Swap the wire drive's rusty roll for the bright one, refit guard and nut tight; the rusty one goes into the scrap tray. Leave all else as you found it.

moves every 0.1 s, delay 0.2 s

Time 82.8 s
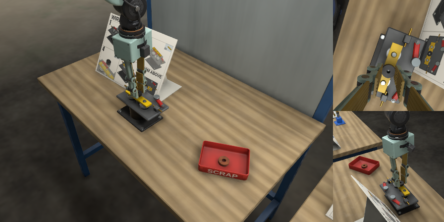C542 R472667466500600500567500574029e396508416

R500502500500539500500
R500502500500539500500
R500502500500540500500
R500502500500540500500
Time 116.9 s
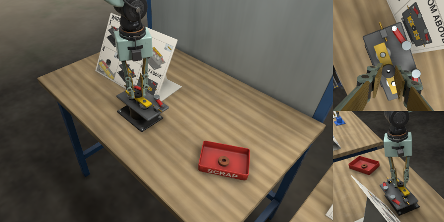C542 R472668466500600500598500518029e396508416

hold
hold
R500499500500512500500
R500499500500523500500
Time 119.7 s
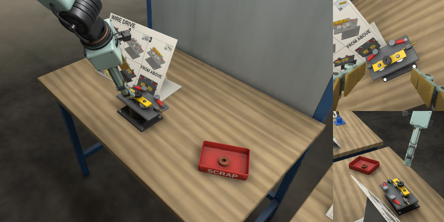C542 R464643449522587544509544410110e375480383

R497500494505507503500
R499499498
hold
hold
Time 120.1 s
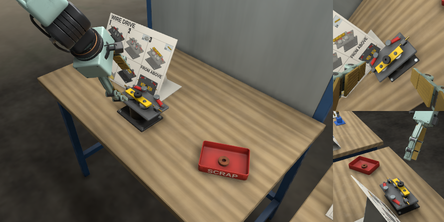C542 R462643446525584549496551414110e374479379

hold
hold
hold
hold
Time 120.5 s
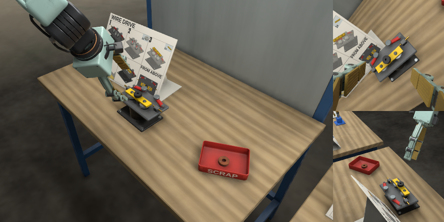C542 R462643446524584549496551414110e374479379

hold
hold
hold
hold
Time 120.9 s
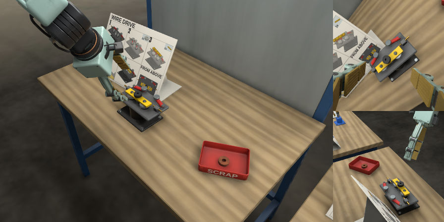C542 R462643446524584549496551414110e374479379

hold
hold
hold
hold
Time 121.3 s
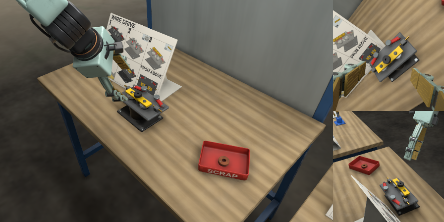C542 R462643446524584549496551414110e374479379

done
